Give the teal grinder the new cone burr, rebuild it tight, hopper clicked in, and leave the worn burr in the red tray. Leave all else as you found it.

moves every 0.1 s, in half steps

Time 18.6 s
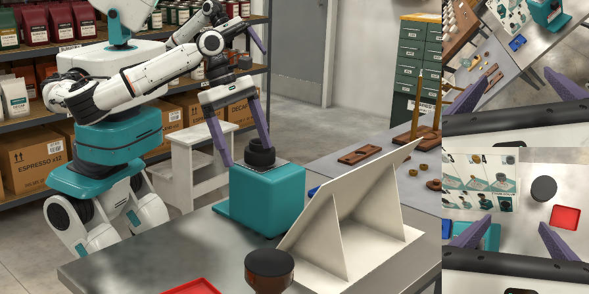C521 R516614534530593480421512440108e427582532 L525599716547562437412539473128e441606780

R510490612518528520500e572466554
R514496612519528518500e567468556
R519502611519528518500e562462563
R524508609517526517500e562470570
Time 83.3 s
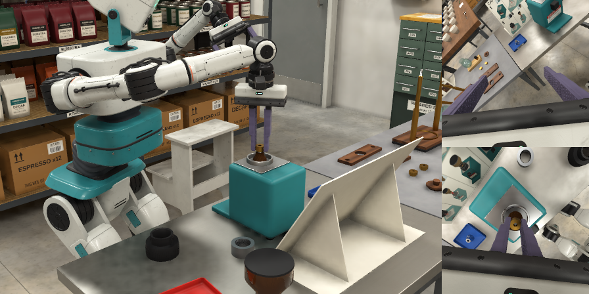C521 R526630580500600500401500515022e455577560 L525599716547562437412539473128e441606780

R501498498500390500500
R501498498500390500500
R501498498500390500500
R501498498500390500500
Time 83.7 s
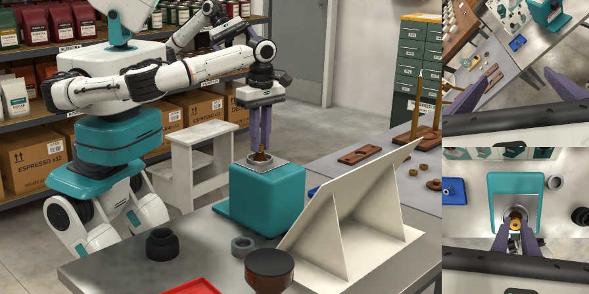C521 R526630580500600500423500436022e455578560 L525599716547562437412539473128e441606780

R501498498498392499500
R501498498498392499500
R501498498500390500500
R501498498500390500500
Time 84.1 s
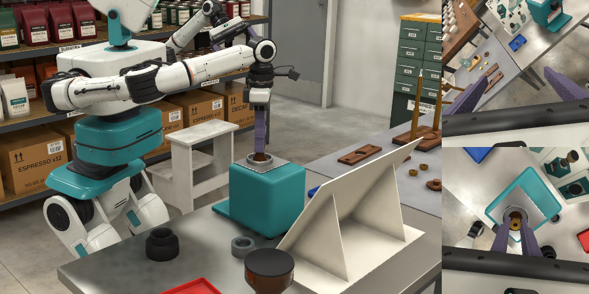C521 R526630580500600500495500400022e455579560 L525599716547562437412539473128e441606780

R503498499498390499500
R502498501500390500500
R502498501500390500500
R500498500500390500500
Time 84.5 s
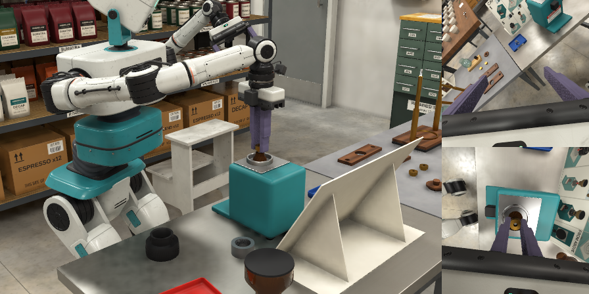C521 R526629580500600500571500429022e456579560 L525599716547562437412539473128e441606780

R500498500500390500500
R500498500500390500500
R500498500500390500500
R500498500500390500500
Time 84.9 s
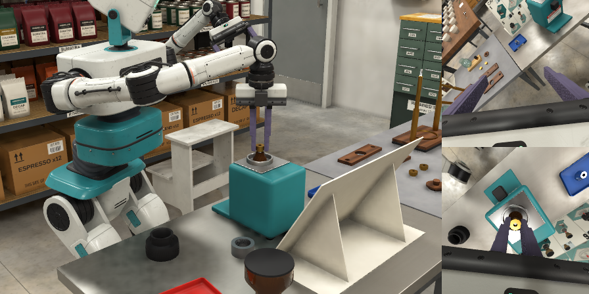C521 R526629580500600500600500505022e456579560 L525599716547562437412539473128e441606780

R500498500500390500500
R500498500500390500500
R500498500500390500500
R500498500500390500500
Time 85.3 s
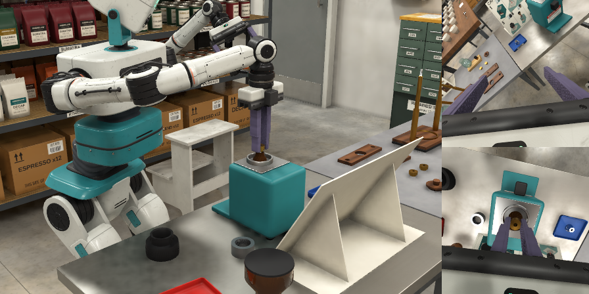C521 R526629580500600500563500577022e456580560 L525599716547562437412539473128e441606780

R500498500500394500500
R500498500500414500500
R500498500500438500511
R500498500500466500500
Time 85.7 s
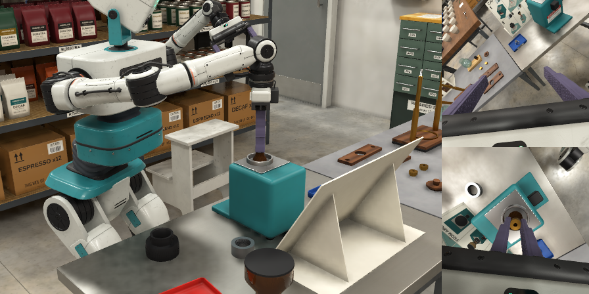C521 R526629580500600500504500600022e456580560 L525599716547562437412539473128e441606780

R500498500500488500500
hold
hold
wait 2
R500502500500546500500
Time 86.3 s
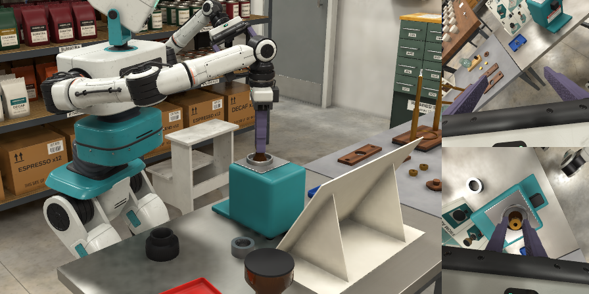C521 R526629580500600500498500600033e456580560 L525599716547562437412539473128e441606780

R500502500500592500500
R498500499500610500500
R500498500500610500500
R500500500500610500500
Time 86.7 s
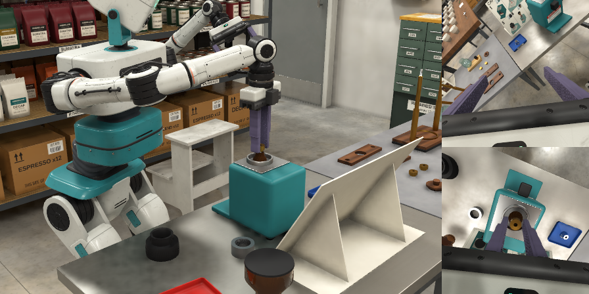C521 R526629580500600500568500574033e456580560 L525599716547562437412539473128e441606780

R500500500500610500500
R500500500501610498500
R500500500501610498500
R500500500500610500500
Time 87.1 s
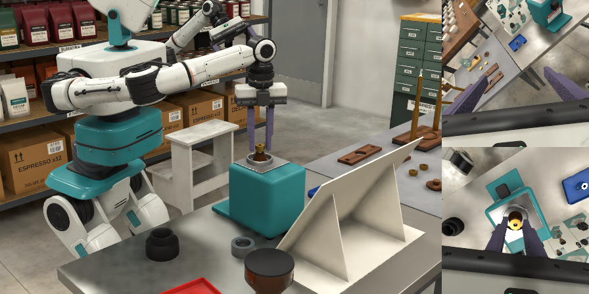C521 R526629580500600500600500499033e456579560 L525599716547562437412539473128e441606780

R500500500500610500500
R500500500500608500500
R500500500501608498500
R500500500501610498500
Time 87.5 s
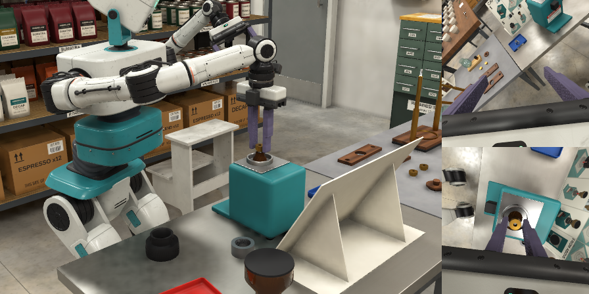C521 R526629580500600500567500426033e456579560 L525599716547562437412539473128e441606780

R500500500500610500500
R500500500502610501500
R500500500500610500500
R500498500500610500500
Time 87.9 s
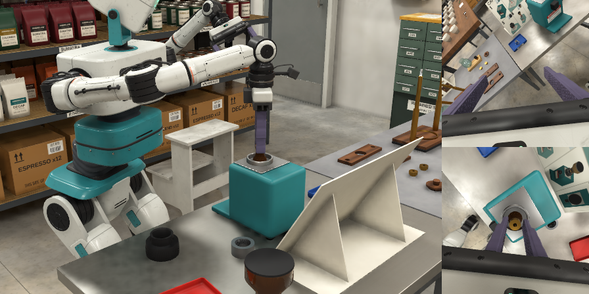C521 R526629579500600500490500401033e455578560 L525599716547562437412539473128e441606780

R499498502500610500500
R500500500500610500500
R501502498500610500500
R500500500500610500500
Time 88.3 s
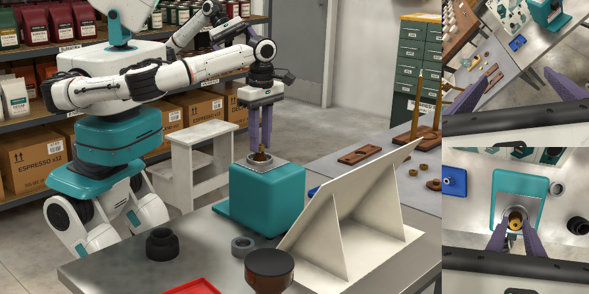C521 R526629580500600500419500441033e455578560 L525599716547562437412539473128e441606780

R500500500500608500500
R500500500500608500500
R500500500500610500500
R500500500500610500500
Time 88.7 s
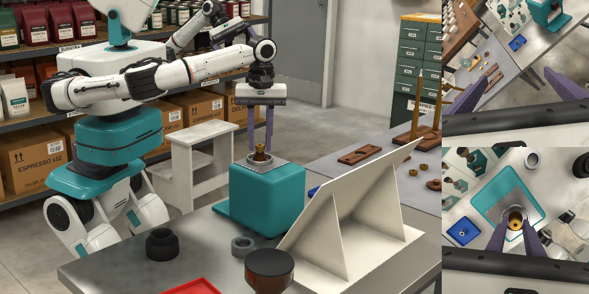C521 R526629580500600500402500520033e455577560 L525599716547562437412539473128e441606780

R500500500500606500500
R500500500500586500500
R500500500500562500480
R500500500500534500500
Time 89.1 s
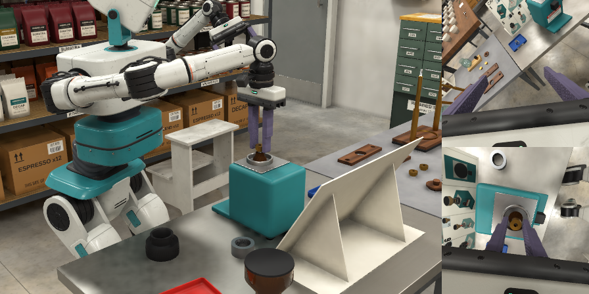C521 R526629580500600500434500575033e455576560 L525599716547562437412539473128e441606780

hold
R500500500500502500500
hold
hold
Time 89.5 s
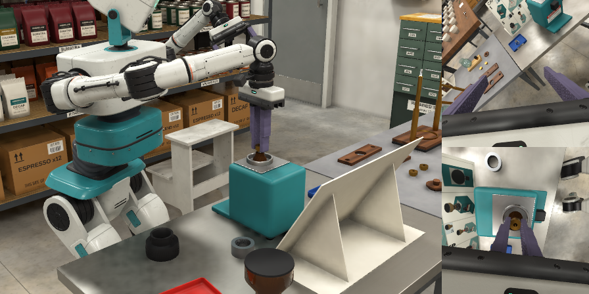C521 R526629580500600500439500579022e455576560 L525599716547562437412539473128e441606780

hold
hold
R500498500500452500500
R500498500500406500500
R500496500500392500500
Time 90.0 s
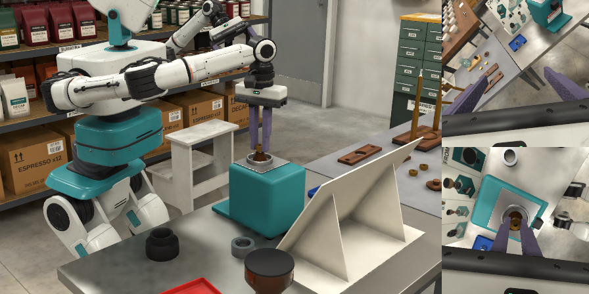C521 R526629580500600500410500544022e455577560 L525599716547562437412539473128e441606780

R500496500500392500500
R500496500500390500500
R500494500500390500500
R500494500500390500500
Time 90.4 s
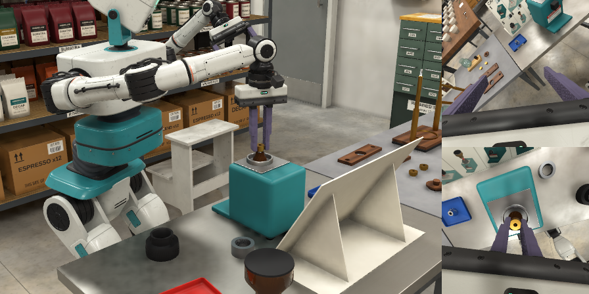C521 R526629580500600500407500463022e455577560 L525599716547562437412539473128e441606780

R500494500500390500500
R500494500500390500500
R500494500500390500500
R500494500500390500500
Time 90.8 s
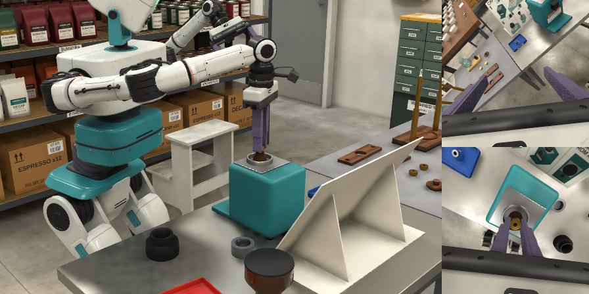C521 R526629580500600500465500406022e455578560 L525599716547562437412539473128e441606780

R500494500500390500500
R500494500500390500500
R500494500500390500500
R500494500500390500500
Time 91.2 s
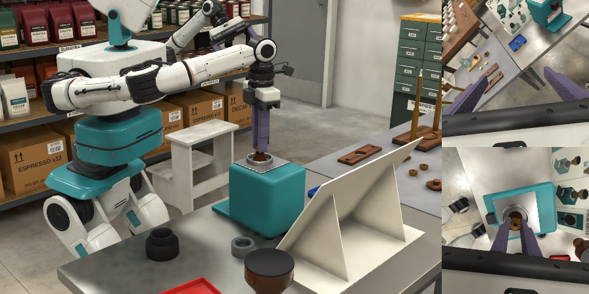C521 R526629580500600500546500411022e456579560 L525599716547562437412539473128e441606780

R500494500500390500500
R500494500500390500500
R500494500500392500500
R500494500500392500500
